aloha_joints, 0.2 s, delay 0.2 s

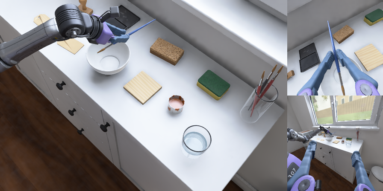R joints 34 32 -11 122 -76 65 -8, 426 -99 1117, 13 99 -7, 92 -15 -36, 100. L joints -15 56 40 101 -135 69 17, 439 695 930, 64 36 -67, 49 -87 -1, 6. Torso joints 182. Camera 473 62 1638, 3 50 -87, 100 -3 2
[-0.260, 0.976, 0.697, 1.768, -2.352, 1.204, 0.290, 0.06, 0.587, 0.556, -0.191, 2.121, -1.319, 1.137, -0.138, 1.00, 0.182]

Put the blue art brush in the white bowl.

[-0.328, 0.772, 0.725, 1.842, -2.504, 0.953, 0.249, 0.00, 0.586, 0.556, -0.191, 2.121, -1.319, 1.138, -0.138, 1.00, 0.183]
